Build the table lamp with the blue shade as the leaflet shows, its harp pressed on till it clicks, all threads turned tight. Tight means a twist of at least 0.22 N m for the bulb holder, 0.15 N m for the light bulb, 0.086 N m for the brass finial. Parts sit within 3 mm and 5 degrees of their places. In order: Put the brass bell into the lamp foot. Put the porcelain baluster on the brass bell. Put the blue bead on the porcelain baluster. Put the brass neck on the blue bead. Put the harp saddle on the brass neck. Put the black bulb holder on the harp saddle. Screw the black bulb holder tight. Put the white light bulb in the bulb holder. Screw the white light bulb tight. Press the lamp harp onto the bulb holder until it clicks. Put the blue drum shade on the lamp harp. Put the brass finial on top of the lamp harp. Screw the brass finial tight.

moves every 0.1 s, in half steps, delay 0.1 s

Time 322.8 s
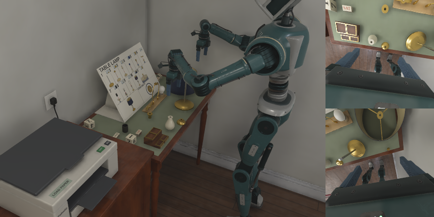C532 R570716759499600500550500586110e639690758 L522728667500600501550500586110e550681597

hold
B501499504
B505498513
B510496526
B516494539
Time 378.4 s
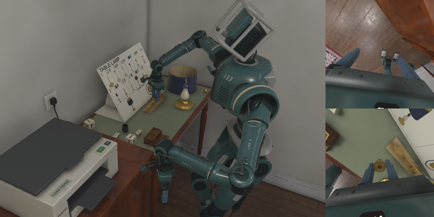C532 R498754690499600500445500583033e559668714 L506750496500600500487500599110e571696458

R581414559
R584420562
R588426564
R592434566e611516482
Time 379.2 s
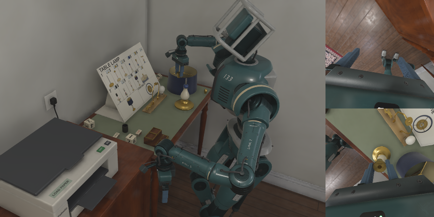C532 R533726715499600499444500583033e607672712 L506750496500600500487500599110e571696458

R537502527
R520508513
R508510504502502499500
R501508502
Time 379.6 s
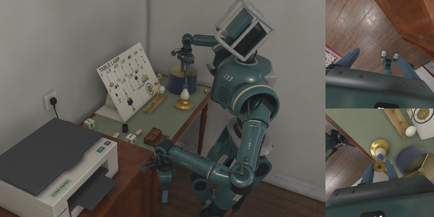C532 R540727720499600499444500583033e614673708 L506750496500600500487500599110e571696458

hold
hold
hold
R508502504
R517506510
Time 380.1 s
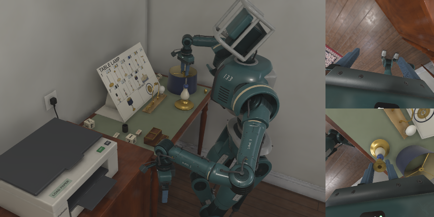C532 R540728720500600500445500584033e614673708 L506750496500600500487500599110e571696458

R520518513498500501500
R517528510
R509532506
R504532502
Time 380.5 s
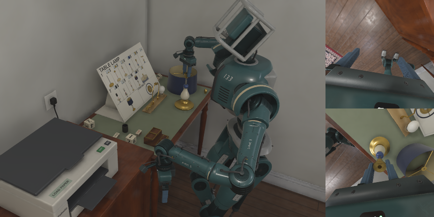C532 R544732722499600499445500583033e617673707 L506750496500600500487500599110e571696458

R500540500e496510501
R500550500e496512501
R500546500e496510501
R501532502
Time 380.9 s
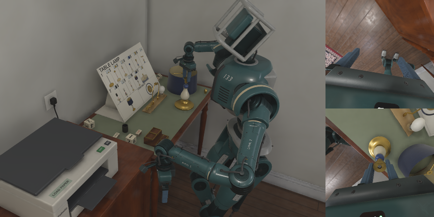C532 R544741722499600499445500584033e617675707 L506750496500600500487500599110e571696458

R500516500
hold
hold
R502506499499500498516
hold
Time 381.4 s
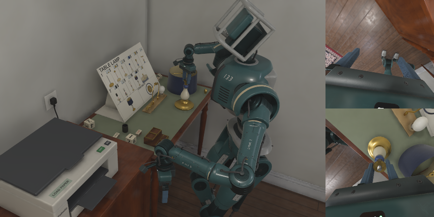C532 R544744722499600499445500584033e617675707 L506750496500600500487500599110e571696458

hold
R498498501
hold
hold
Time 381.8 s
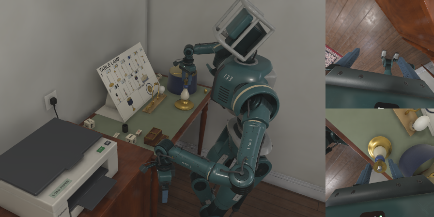C532 R544744722500600499445501584049e616675707 L506750496500600500487500599110e571696458

hold
R500484500
R499466498
R495442496502496499500
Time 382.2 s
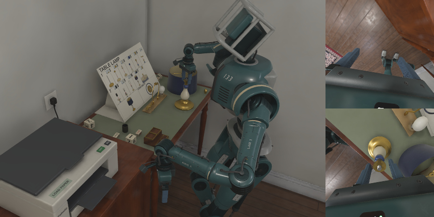C532 R544742722499600499445501584049e616675707 L506750496500600500487500599110e571696458

R484428492503492498478e492490506
R448446474504486495500e451492524
R411478457504480492500e407492539
R386512448506476491500e375486543
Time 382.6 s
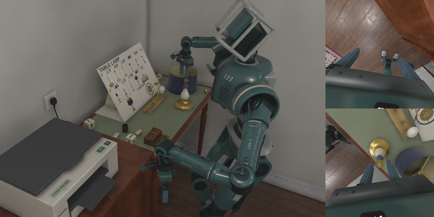C532 R537730718502600501439500579032e613673709 L506750496500600500487500599110e571696458

R385534446507476492500
R388550446508476494500
R389556448508476494500
R392562448510476493500
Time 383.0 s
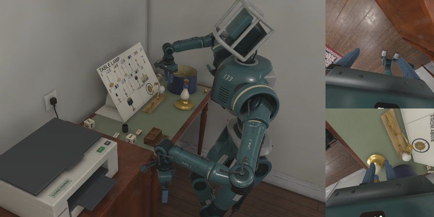C532 R513738708507599507426500567027e585669717 L506750496500600500487500599110e571696458

R394566452508476494500
R397570455509476496500
R403574460509476496500e367506449
R423576470508478497500e391512447
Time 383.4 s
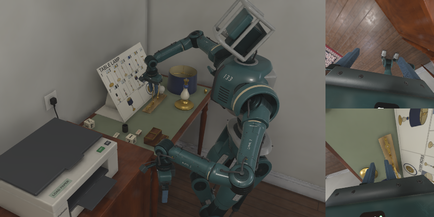C532 R489754697511598516415501552027e547668709 L506750496500600500487500599110e571696458

R445572483507482500500
R472560496506486501500
R488544504504490499500
R498528507
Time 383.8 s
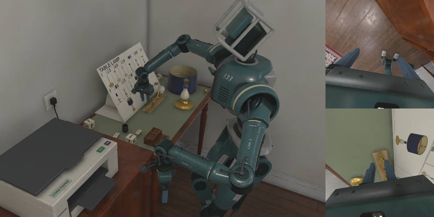C532 R481766695510597522410500543027e535672702 L506750496500600500487500599110e571696458

R501516504
R502508503
R501504502
hold
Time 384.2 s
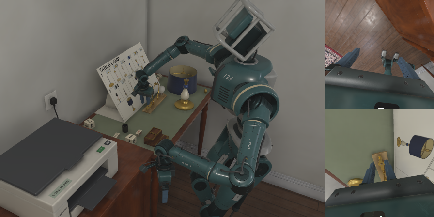C532 R481768696510597522409500542027e535673702 L506750496500600500487500599110e571696458

hold
hold
R501506504500502500500
R503516508
R504532509500502500500
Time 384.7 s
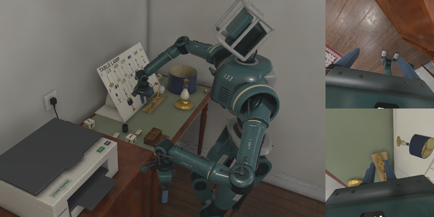C532 R481769696510597522410500543027e534673702 L506750496500600500487500599110e571696458

R506542511
R506548511
R504548509
R503536508
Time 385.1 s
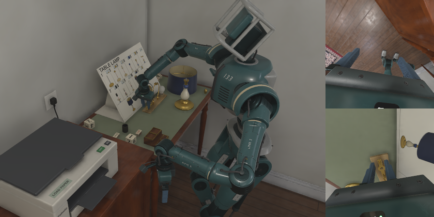C532 R482778698511597522410500544027e533677700 L506750496500600500487500599110e571696458

R504522505
R501510502
R500504500
hold
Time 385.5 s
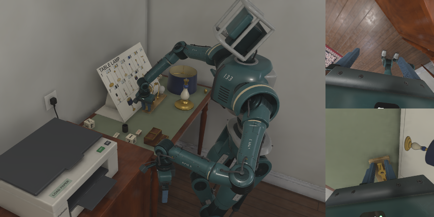C532 R483783699511597522410500544027e532680698 L506750496500600500487500599110e571696458

R501500502500500500473
hold
hold
hold
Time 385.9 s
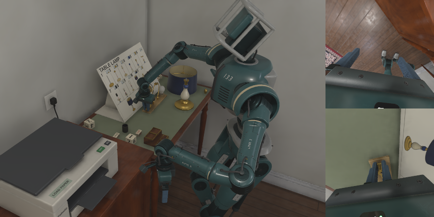C532 R483783699511597522410500544011e532680698 L506750496500600500487500599110e571696458

hold
hold
R500486500e501488504
R500468500e508478511
R502444496500498500500e517468520
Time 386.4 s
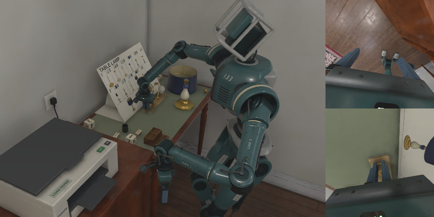C532 R483781700510597522410500544011e532679699 L506750496500600500487500599110e571696458

R510428490500492500500
R529414479500486500500
R551408465499482498500
R571408462499480498500
